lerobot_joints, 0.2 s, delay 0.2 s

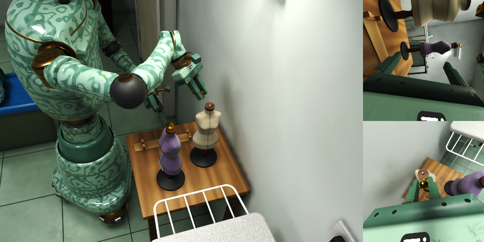R joints 112 39 -101 114 101 -118 -34, 546 -224 346, 53 -35 -77, -55 -83 0, 24. L joints 19 15 -55 93 -71 19 -31, 396 -117 128, 35 -94 -2, -32 -14 94, 110. Torso joints 314. Base. Camera 428 -1039 1093, 4 68 -74, 100 -3 3
{"right_j1.pos": 112.3, "right_j2.pos": 39.1, "right_j3.pos": -100.9, "right_j4.pos": 113.7, "right_j5.pos": 101.3, "right_j6.pos": -117.9, "right_j7.pos": -33.8, "right_grip.pos": 21, "left_j1.pos": 19.1, "left_j2.pos": 15.5, "left_j3.pos": -54.8, "left_j4.pos": 93.2, "left_j5.pos": -71.1, "left_j6.pos": 18.9, "left_j7.pos": -31.3, "left_grip.pos": 100, "t1.pos": 314.1, "forward.pos": 0.0, "left.pos": 0.0, "turn_left.pos": 0.0}

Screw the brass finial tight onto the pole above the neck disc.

{"right_j1.pos": 109.2, "right_j2.pos": 40.1, "right_j3.pos": -99.0, "right_j4.pos": 108.2, "right_j5.pos": 96.6, "right_j6.pos": -114.5, "right_j7.pos": -41.3, "right_grip.pos": 0, "left_j1.pos": 19.0, "left_j2.pos": 15.5, "left_j3.pos": -54.8, "left_j4.pos": 93.2, "left_j5.pos": -71.0, "left_j6.pos": 18.9, "left_j7.pos": -31.3, "left_grip.pos": 100, "t1.pos": 314.1, "forward.pos": 0.0, "left.pos": 0.0, "turn_left.pos": 0.0}
